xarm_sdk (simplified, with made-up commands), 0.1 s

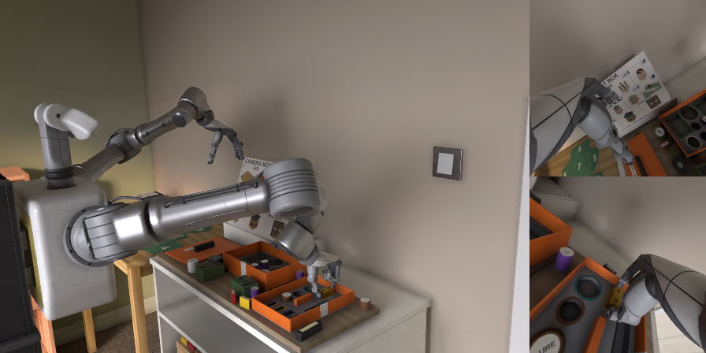R 667 -277 55, 12 1 -99, 99 0 12, 25, tips 14 22 134, 16 78 135, 7 48 67, -11 47 60. L 648 186 389, 0 0 -100, -100 0 0, 104, tips 9 10 133, 25 -112 135, 6 -113 135, -11 -113 131. Base. Camera -212 -1167 665, 59 78 -21, 79 -61 -4
right.set_servo_cartesian([666.8, -276.5, 54.9, 173.0, -0.4, 90.0])
right.set_gripper_position(206)
right.move_thumb(13.9, 22.1, 133.6)
right.move_index(16.1, 78.5, 135.4)
right.move_middle(7.2, 48.3, 67.4)
right.move_ring(-10.7, 47.0, 60.1)
left.set_servo_cartesian([648.1, 186.0, 389.0, 179.9, 0.0, -90.0])
left.set_gripper_position(850)
left.move_thumb(8.8, 10.0, 133.1)
left.move_index(24.9, -112.5, 134.8)
left.move_middle(6.5, -112.6, 135.3)
left.move_ring(-11.3, -113.3, 131.3)
base.move(0.0, 0.0, 0.0)

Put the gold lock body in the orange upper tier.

right.set_servo_cartesian([665.7, -276.4, 54.9, 172.9, -0.4, 90.0])
right.set_gripper_position(215)
right.move_thumb(14.0, 21.4, 133.6)
right.move_index(17.1, 79.5, 135.4)
right.move_middle(7.2, 48.3, 67.8)
right.move_ring(-10.6, 46.3, 60.4)
left.set_servo_cartesian([648.3, 185.9, 388.8, 179.8, 0.0, -90.0])
base.move(-0.2, 0.1, 0.0)
